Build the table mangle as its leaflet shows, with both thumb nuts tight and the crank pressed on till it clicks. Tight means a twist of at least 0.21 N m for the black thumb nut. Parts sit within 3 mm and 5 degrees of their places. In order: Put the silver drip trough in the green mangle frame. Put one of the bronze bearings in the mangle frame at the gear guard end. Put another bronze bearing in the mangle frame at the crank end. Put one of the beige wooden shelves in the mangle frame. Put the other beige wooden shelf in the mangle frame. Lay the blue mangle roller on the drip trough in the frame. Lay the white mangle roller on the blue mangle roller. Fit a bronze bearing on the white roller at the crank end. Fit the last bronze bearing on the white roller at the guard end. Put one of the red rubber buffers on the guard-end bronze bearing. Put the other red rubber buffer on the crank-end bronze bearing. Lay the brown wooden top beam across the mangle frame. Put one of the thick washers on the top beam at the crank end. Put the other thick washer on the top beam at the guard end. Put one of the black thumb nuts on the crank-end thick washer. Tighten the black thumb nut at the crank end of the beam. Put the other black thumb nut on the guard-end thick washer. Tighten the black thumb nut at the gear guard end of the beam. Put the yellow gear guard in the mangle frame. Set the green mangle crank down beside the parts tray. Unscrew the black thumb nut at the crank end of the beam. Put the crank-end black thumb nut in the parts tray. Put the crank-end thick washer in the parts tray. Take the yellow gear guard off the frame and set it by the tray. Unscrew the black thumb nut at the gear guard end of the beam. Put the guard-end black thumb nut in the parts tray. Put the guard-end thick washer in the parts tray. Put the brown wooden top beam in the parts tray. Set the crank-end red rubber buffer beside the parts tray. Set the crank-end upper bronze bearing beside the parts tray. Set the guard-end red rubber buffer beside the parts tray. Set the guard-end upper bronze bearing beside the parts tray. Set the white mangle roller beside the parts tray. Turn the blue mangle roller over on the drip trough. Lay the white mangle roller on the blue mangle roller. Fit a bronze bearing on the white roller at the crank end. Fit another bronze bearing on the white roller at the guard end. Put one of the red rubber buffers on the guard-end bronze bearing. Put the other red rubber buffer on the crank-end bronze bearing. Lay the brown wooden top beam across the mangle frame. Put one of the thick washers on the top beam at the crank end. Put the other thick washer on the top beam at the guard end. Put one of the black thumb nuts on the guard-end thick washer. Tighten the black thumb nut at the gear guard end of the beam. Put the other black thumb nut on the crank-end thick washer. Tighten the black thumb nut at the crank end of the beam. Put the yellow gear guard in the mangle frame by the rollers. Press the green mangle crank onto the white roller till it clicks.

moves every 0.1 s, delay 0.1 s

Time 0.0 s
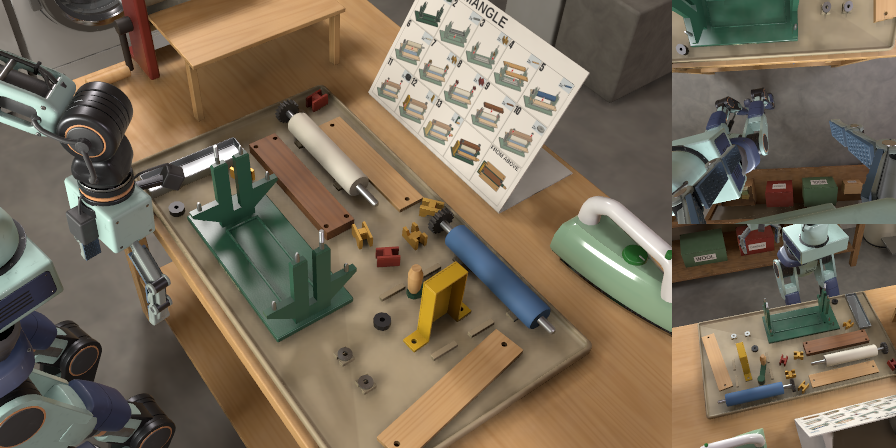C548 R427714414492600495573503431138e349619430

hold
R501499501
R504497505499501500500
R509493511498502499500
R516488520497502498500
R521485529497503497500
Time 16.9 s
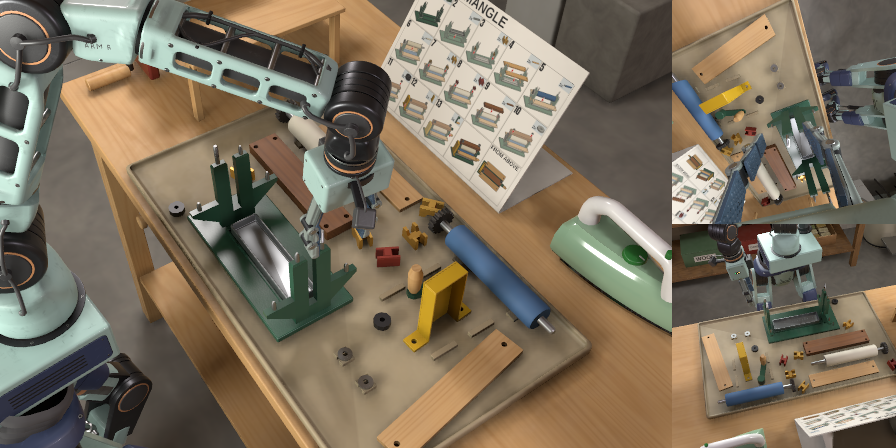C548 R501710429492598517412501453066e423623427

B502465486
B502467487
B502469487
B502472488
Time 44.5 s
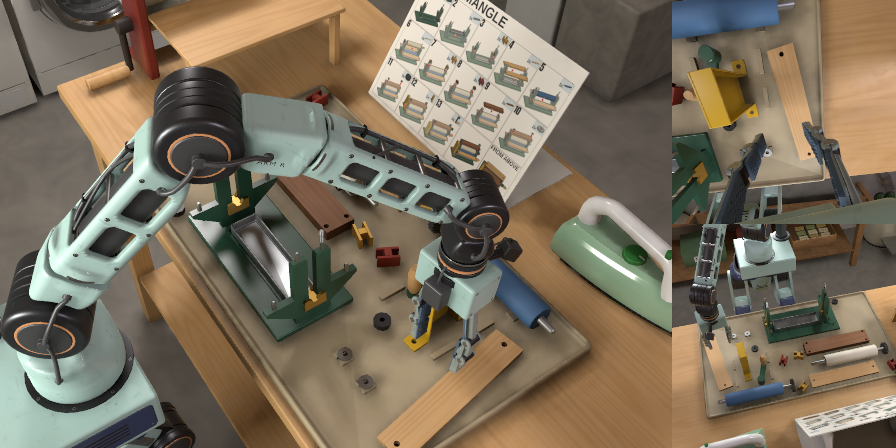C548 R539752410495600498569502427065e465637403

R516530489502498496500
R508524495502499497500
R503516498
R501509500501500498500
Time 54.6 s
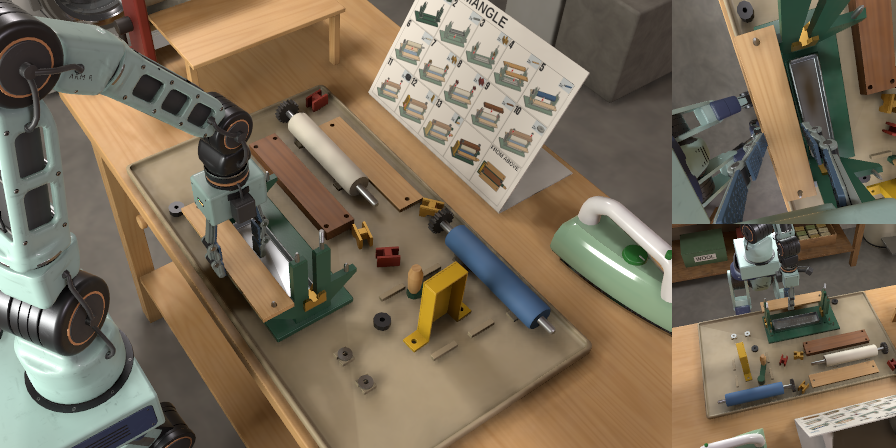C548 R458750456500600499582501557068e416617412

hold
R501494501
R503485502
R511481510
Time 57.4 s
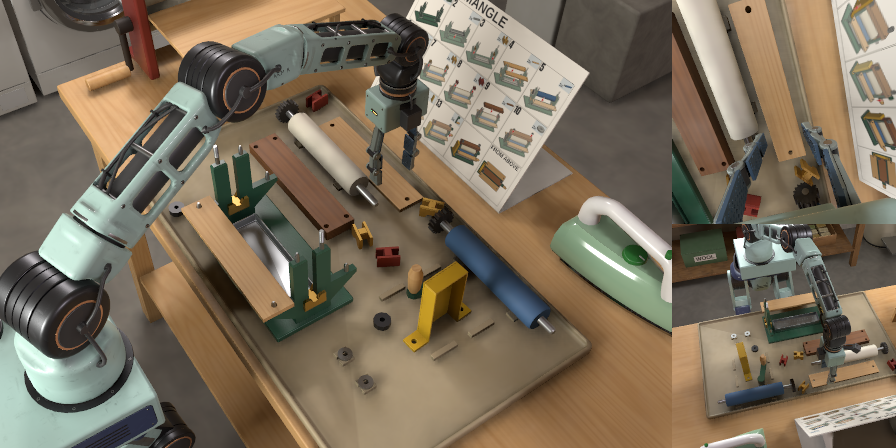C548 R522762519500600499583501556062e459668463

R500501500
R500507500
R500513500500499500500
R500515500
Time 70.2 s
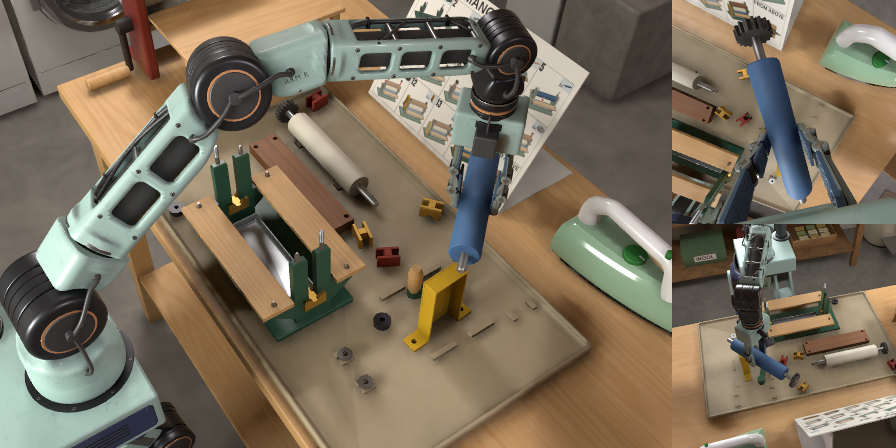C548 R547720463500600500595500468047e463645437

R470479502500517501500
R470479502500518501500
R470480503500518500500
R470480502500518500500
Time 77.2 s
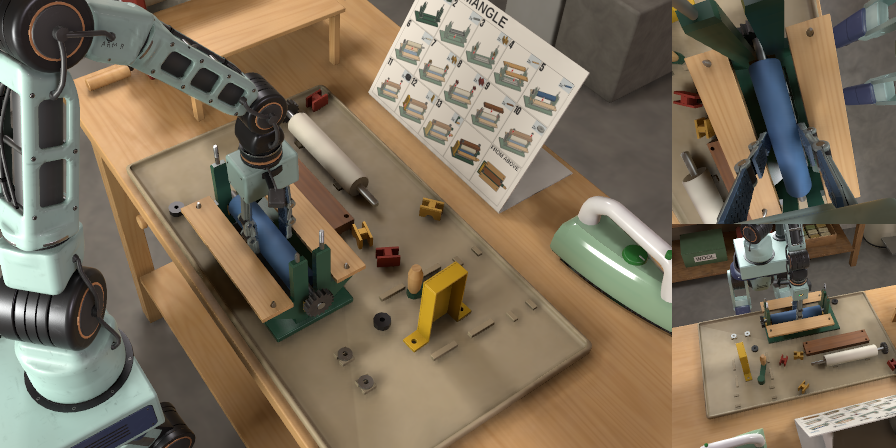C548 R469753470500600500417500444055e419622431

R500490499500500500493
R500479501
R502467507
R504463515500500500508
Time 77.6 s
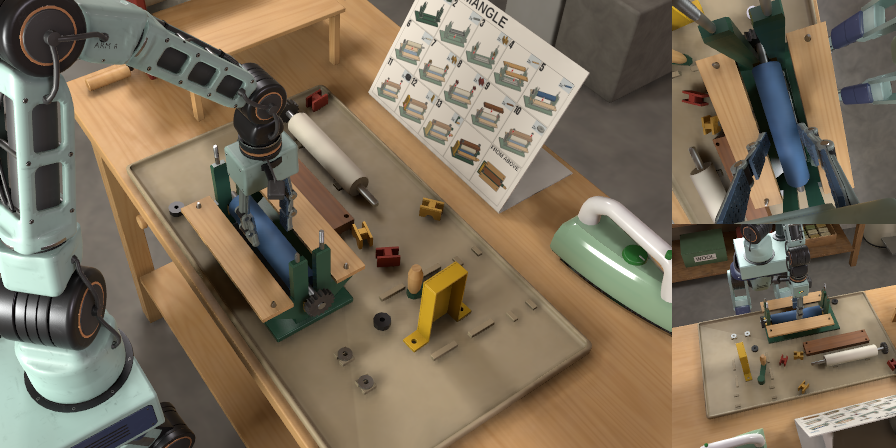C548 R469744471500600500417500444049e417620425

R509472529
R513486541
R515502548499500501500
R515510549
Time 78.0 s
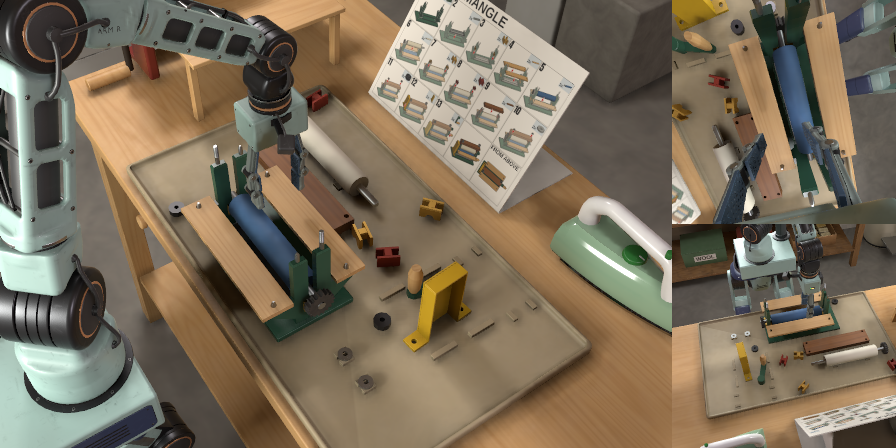C548 R474737487500600499417499444064e419624435

R515514548
R515514548
R514514548
R515514549
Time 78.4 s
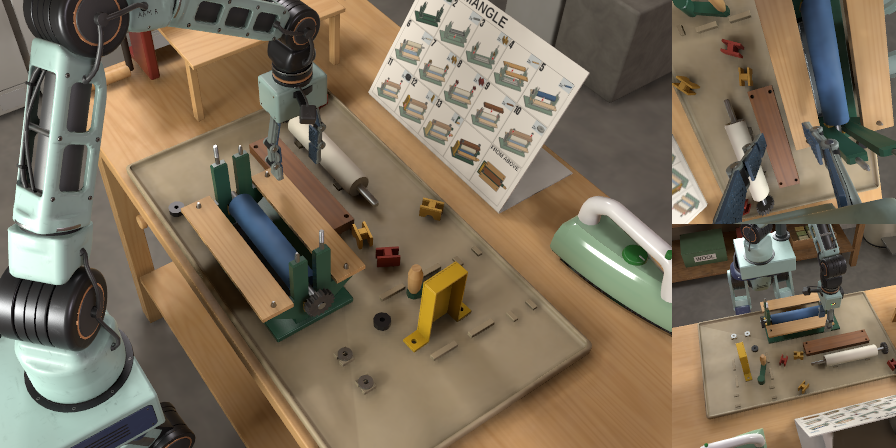C548 R481743507499600499417498444064e424635453

R515514549
R515514547
R513513543
R512512538
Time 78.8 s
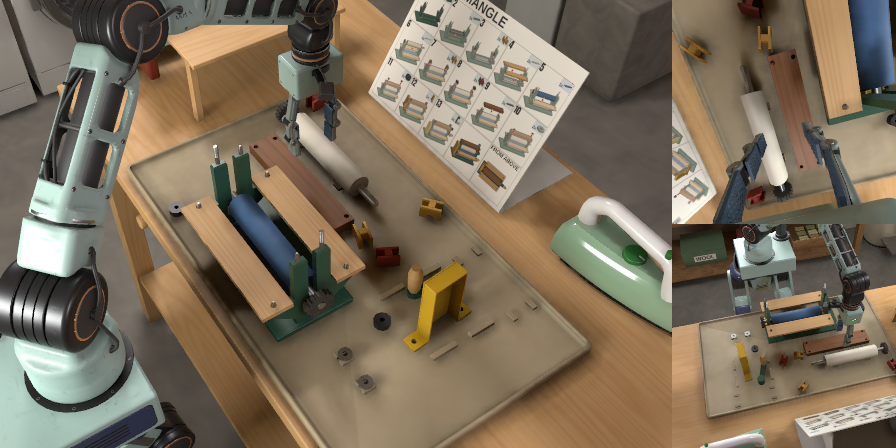C548 R487749527499600499417498444064e432650467

R509509529
R507507520
R504505512
R502504506
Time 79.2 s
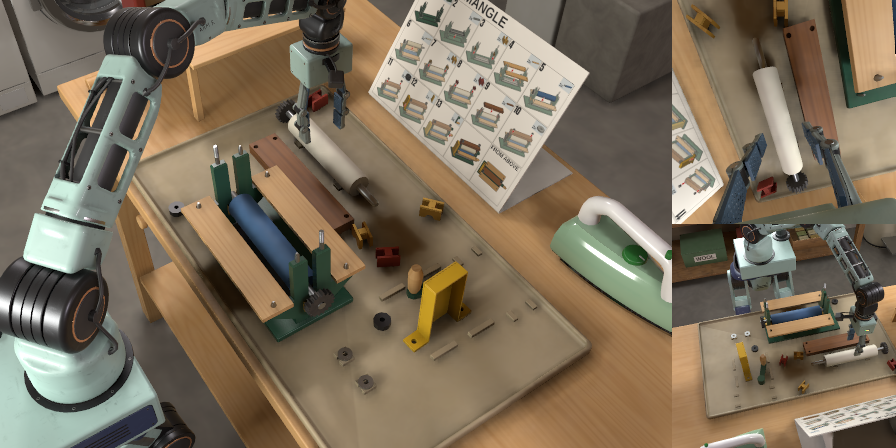C548 R490752537499600499417499444064e436659472

R501503502
hold
R500501500
hold
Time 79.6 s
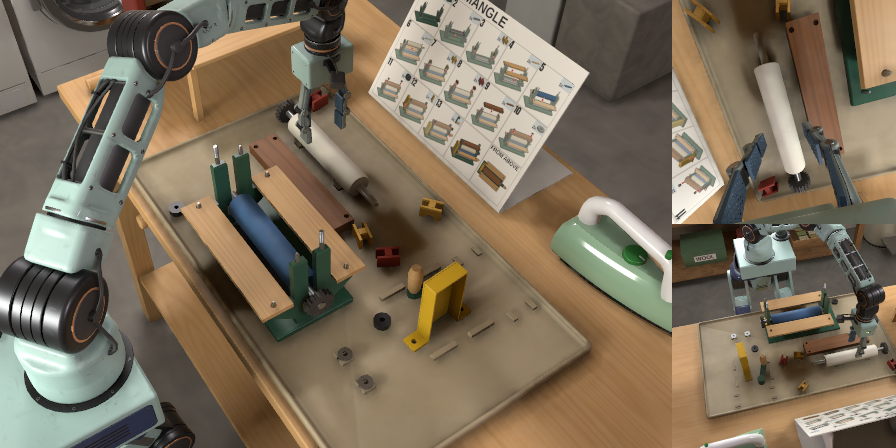C548 R490753538499600500417499444064e436660472

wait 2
R500506500
R501514501
R501521501
R501524501
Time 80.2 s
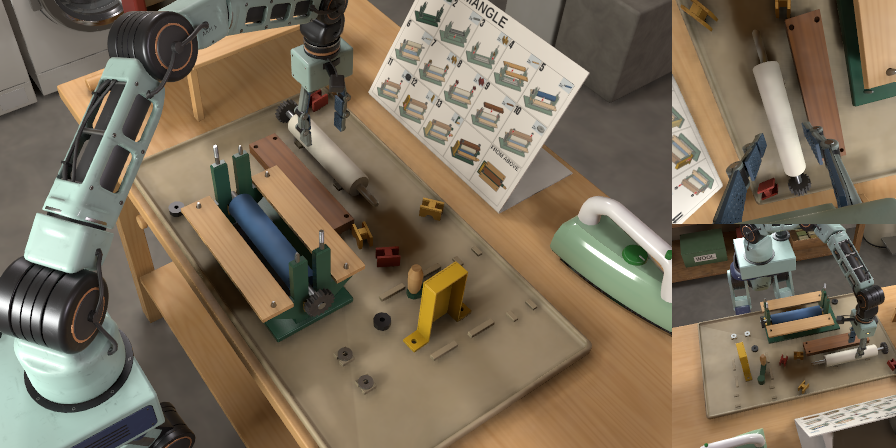C548 R490758538499600500417499444064e437662473

R500520500
R500515500
R500509500e497504503
R500505500
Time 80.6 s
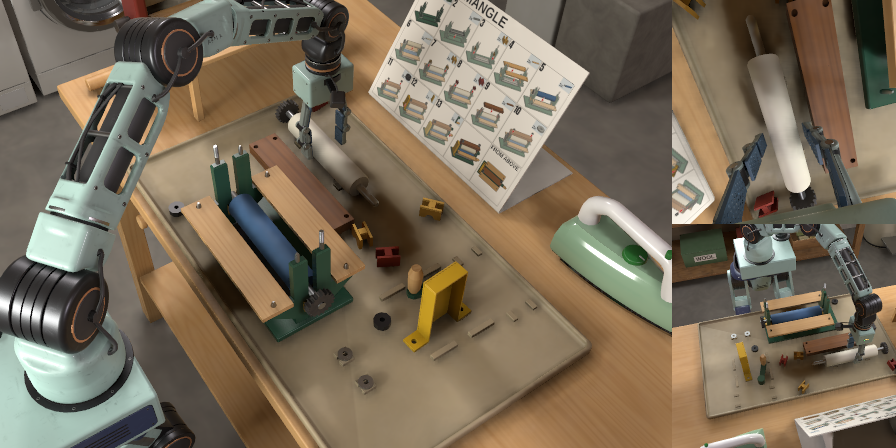C548 R490765538499600500417499444064e437665475

R500503501
hold
R500501500
R499500500501500500460
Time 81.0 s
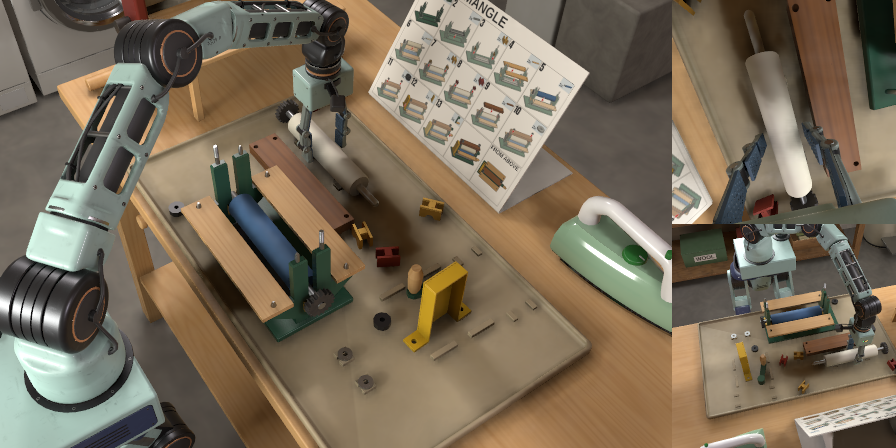C548 R490766538499600500417499444064e437666475

R499500500501500500460
R500500500500500500460
R500500500500500500460
R500500500500500500490
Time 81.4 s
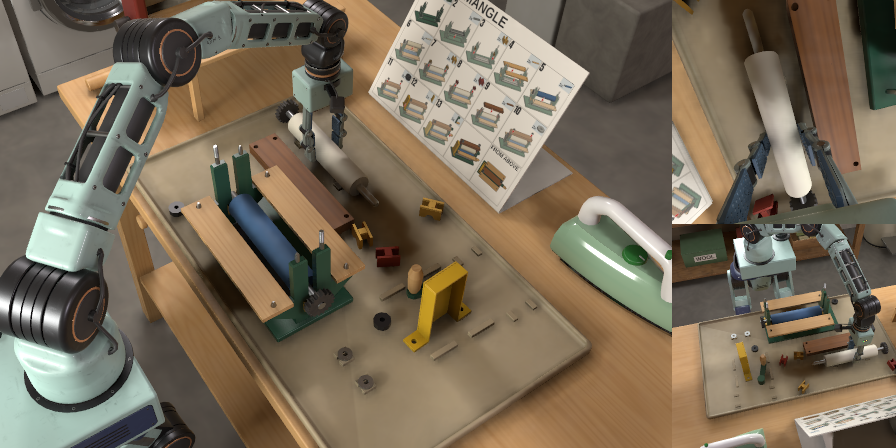C548 R490766538499600500417500444047e437665475

R500500500500500500490
R500499500500500500490
R500494500
R500486499
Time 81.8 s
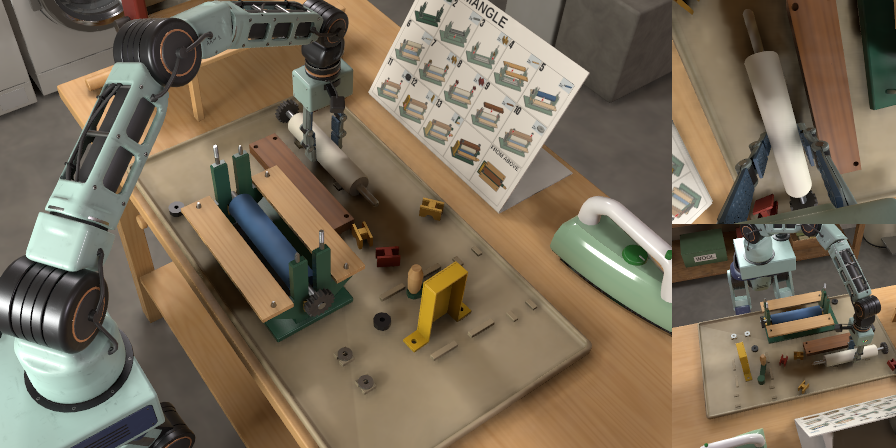C548 R490766538499600500417499444047e437665475

R499473497
R498463493
R495455486
R493453478
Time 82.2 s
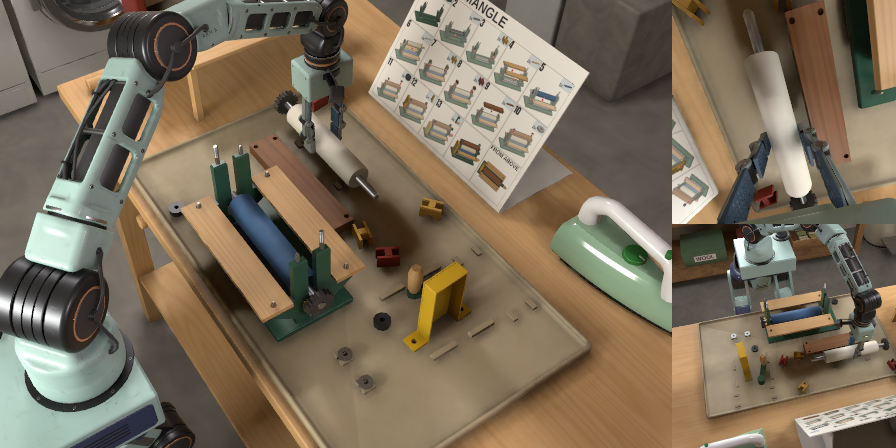C548 R489755536499600501417500444047e434656471

R491456469
R489462463
R486467460
R486468459
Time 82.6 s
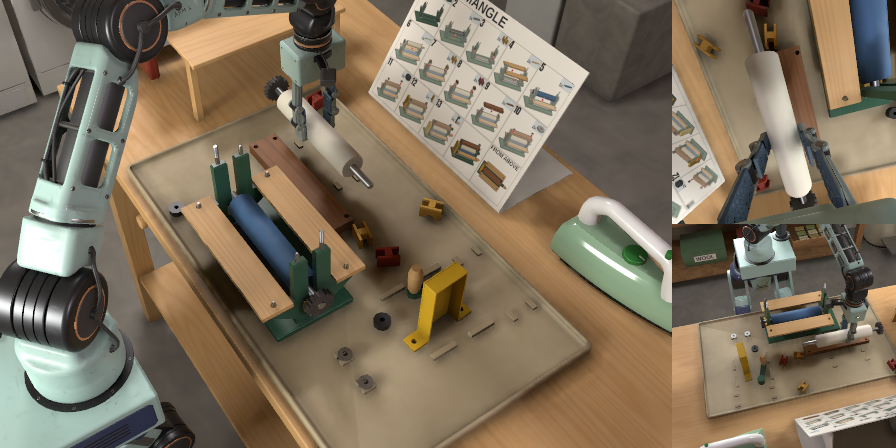C548 R485738522499600501417500444047e427640458

R486469458
R486469457
R486469457
R486469458
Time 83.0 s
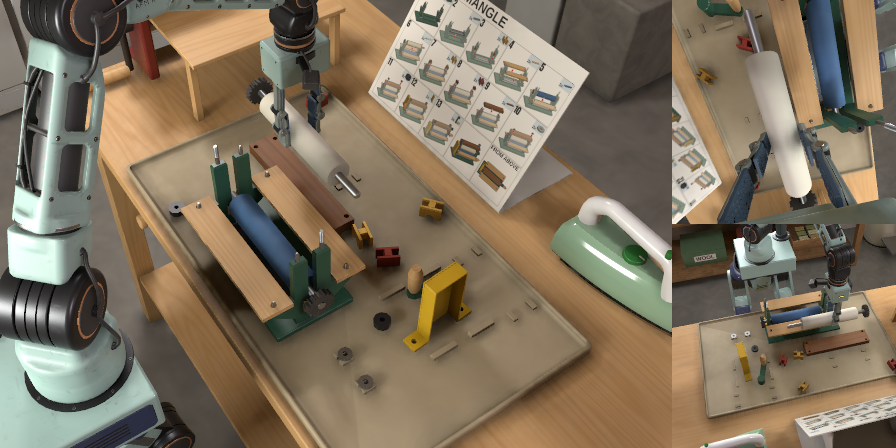C548 R479726504500600501417500444047e420627441

R487469458
R487470459
R486470458
R486472459
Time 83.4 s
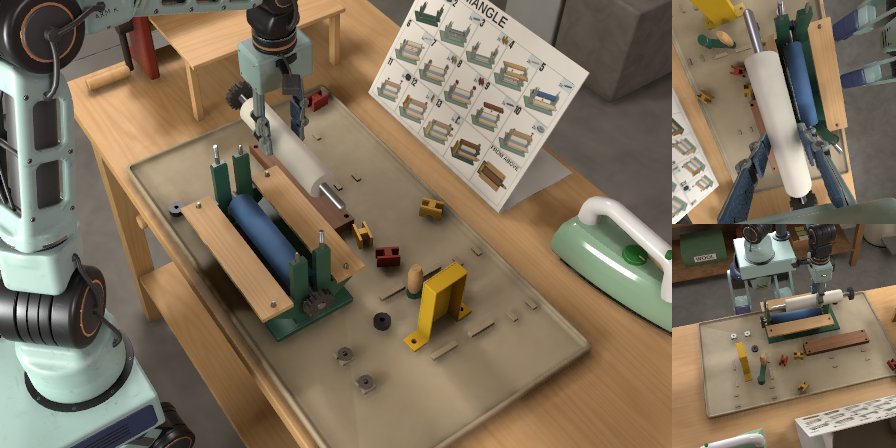C548 R473714486500600501417500444047e415618420

R488483464
R491496471
R494506483
R497509493
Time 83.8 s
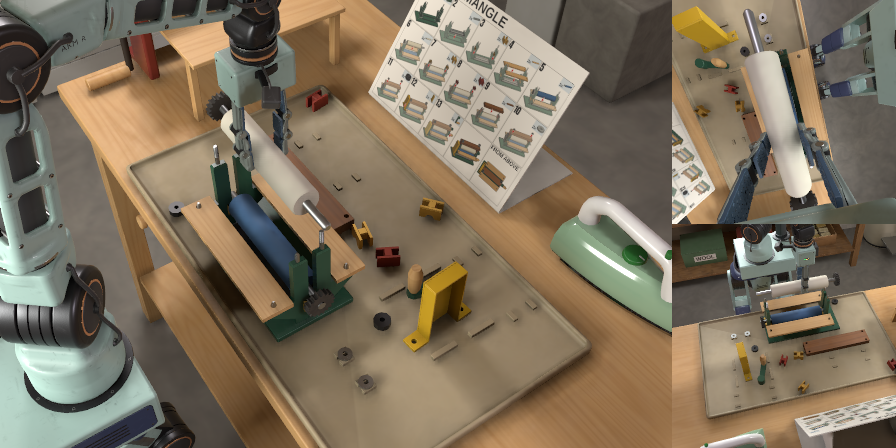C548 R468709472499600501417500444047e413616406

R499506498
R500503499
R500500500
R500499500
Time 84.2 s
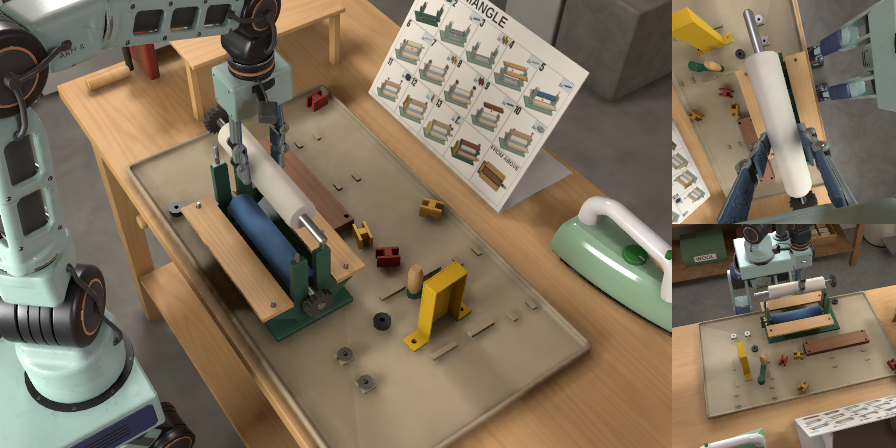C548 R468713471499600500417500444047e414616407

hold
R500498500
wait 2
R500505500
R499514500
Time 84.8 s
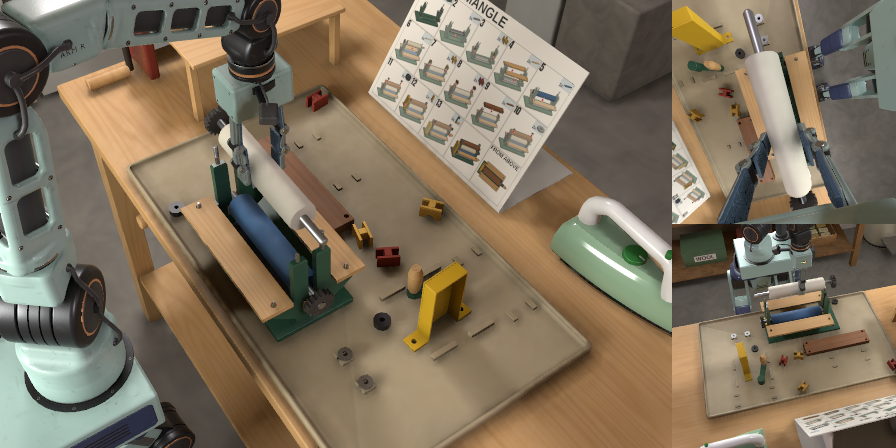C548 R468713471499600501417500444047e414616408

R499523500
R499528500
R500526499
R500522499
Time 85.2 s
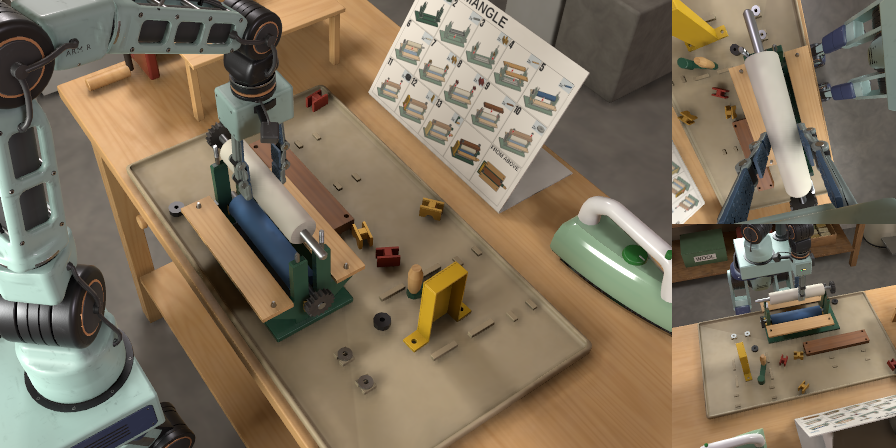C548 R468726471499600500418499443047e414617413

R500522500
R500524500499500499500
R500523500
R500520499
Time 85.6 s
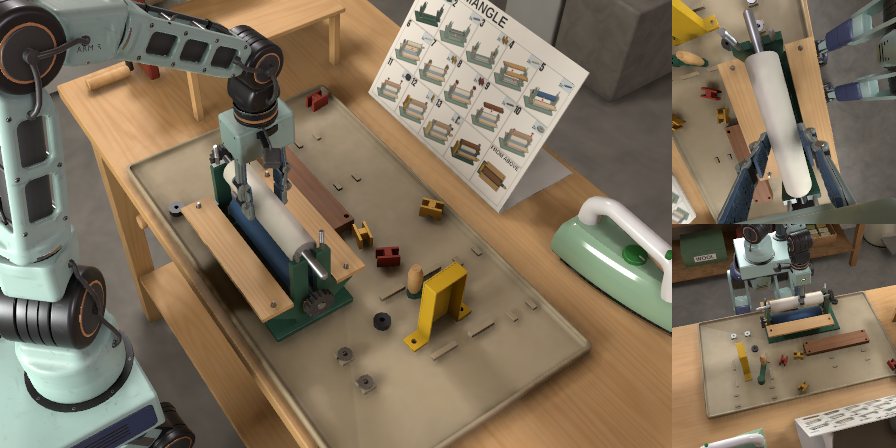C548 R468738471500600500417499444047e416618420

R500513499
R499507500
R500502500
R500500500
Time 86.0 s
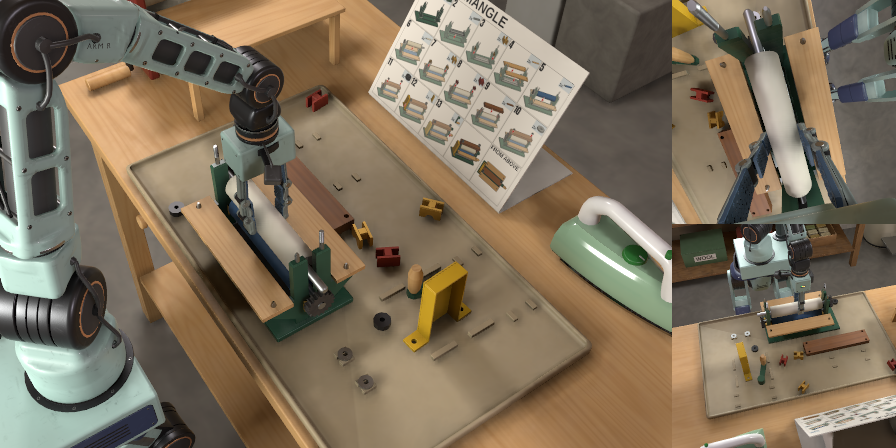C548 R468743471500600500417500444047e417619423

hold
hold
R500497500500500500500
hold
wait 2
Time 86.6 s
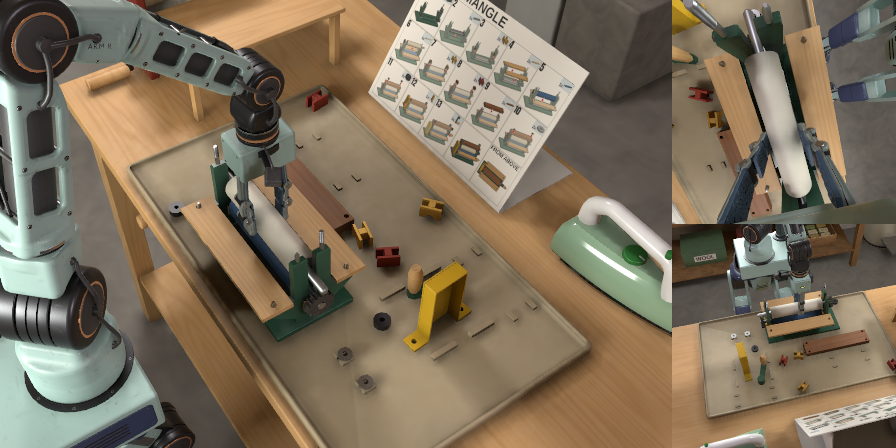C548 R468743471499600500418500443047e417619423

R500500500500500500515
R500500500500500500513
hold
hold
hold
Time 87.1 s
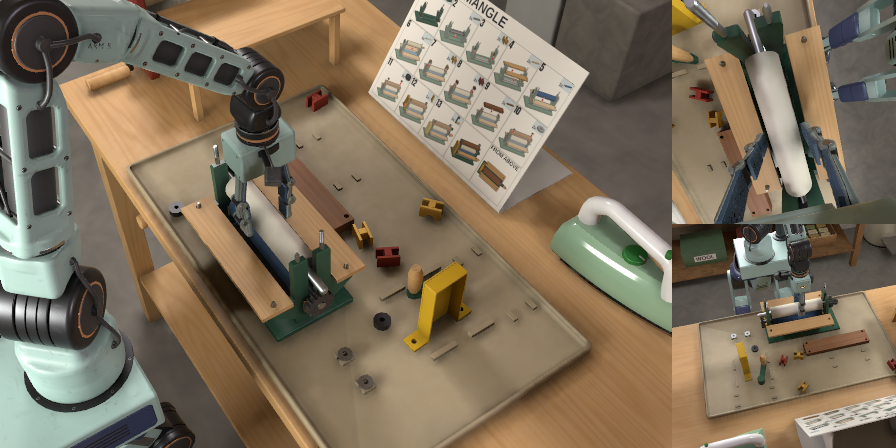C548 R468742471499600500418500443060e417619423

R500494499
R500486500499500500500
R506475503499498500500
R515469506499495500500
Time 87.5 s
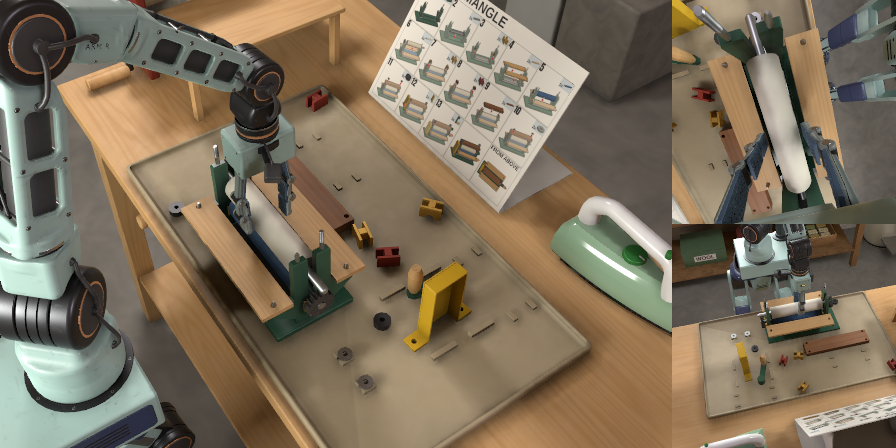C548 R468738471500600500418499443060e416619420

R528478511500493500500
R539497516500490500482
R545511520500489500500
R546516520500489500500
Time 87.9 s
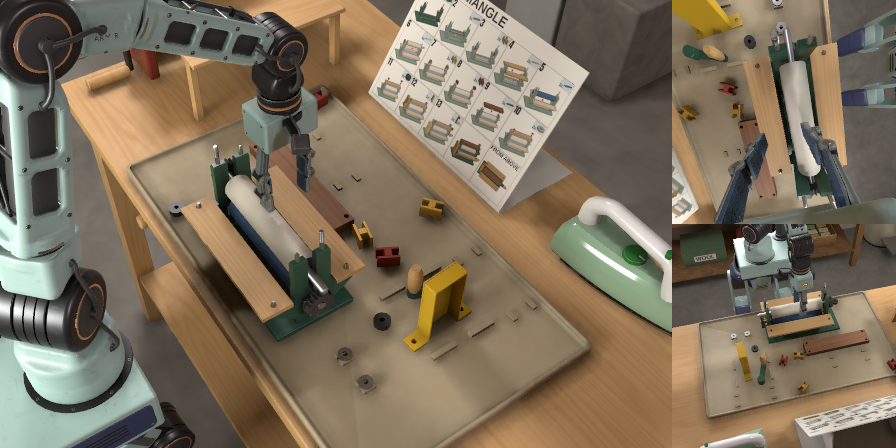C548 R482732477499600500425499433058e422622431

R545516518500489499500
R546517518500489499500
R546517520500488499500
R546518520501488499500
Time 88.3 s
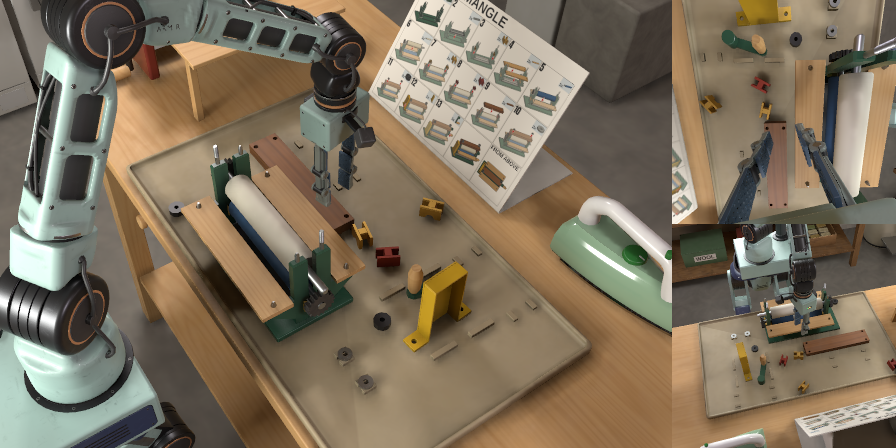C548 R503740486499600499439498421042e436633445

R545517519501489499500
R545517519501489499500
R545517519501489499500
R545517519501489499500
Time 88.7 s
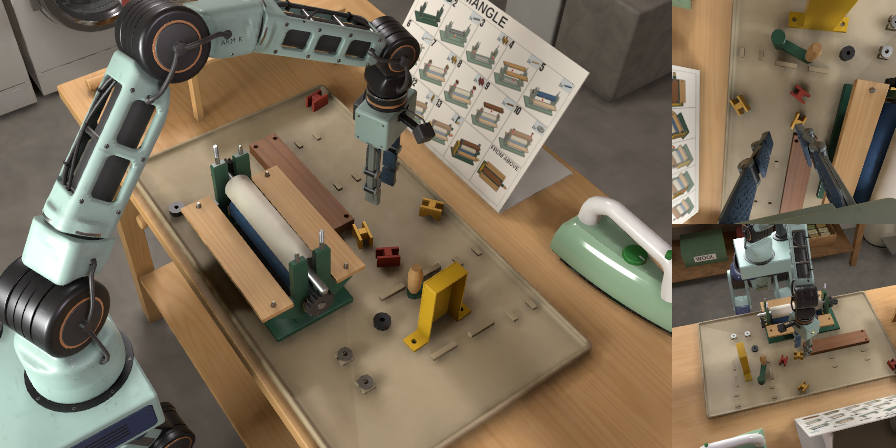C548 R523747494499600499453498412042e452648453

R541517518501489499500
R536517515501490499500
R526517511501493499500
R516516507500495499500
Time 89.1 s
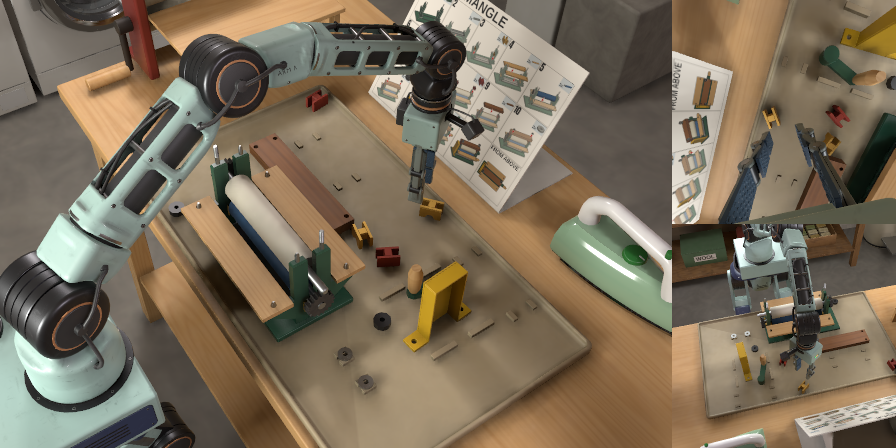C548 R538754501499600499466499406042e465665456

R508513505500497499500
R503508502501498500500
R501504500
R501502500
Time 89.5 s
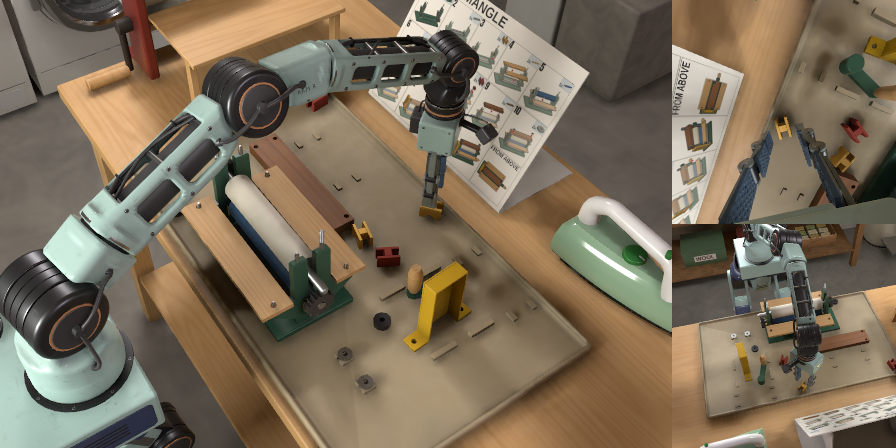C548 R540758502499600499469499405042e468669457

hold
R500501500
hold
hold
